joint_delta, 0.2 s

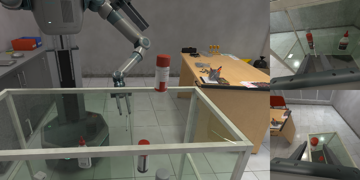R joints 99 -1 -90 77 -104 52 -146, 713 266 1160, 44 56 -70, 79 -62 0, 70. L joints 27 46 -80 102 147 45 95, 597 229 688, 85 -18 -50, -21 -98 -1, 40. Torso joints 747. Camera 1392 -116 1233, -81 41 -42, 44 90 2

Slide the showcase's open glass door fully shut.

R500500500500500500499500 L514463506429500464507499
